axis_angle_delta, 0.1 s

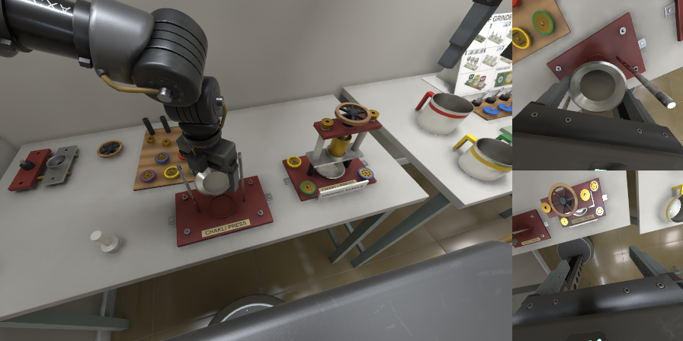R 358 -427 409, 0 0 -100, 0 -100 0, 110. L 429 5 146, -1 0 -100, -64 -77 1, 95. Base. Camera 124 -18 536, 61 -15 -78, -24 -97 0

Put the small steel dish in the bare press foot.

right position: 0.0 0.0 0.0
left position: 0.0 0.0 -5.3; rotation: -0.04 -0.92 -0.38 0.2; gripper: 8.9
base: 0.0 0.0 0.0
